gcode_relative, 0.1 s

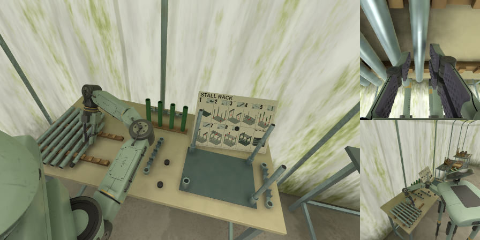R 305 473 46, -37 -38 -85, 72 -70 0, 29. Base. Camera 343 -230 781, 43 57 -70, 84 -53 9

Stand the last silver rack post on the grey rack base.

G91 G1 X0.4 Y-0.5 Z-5.2
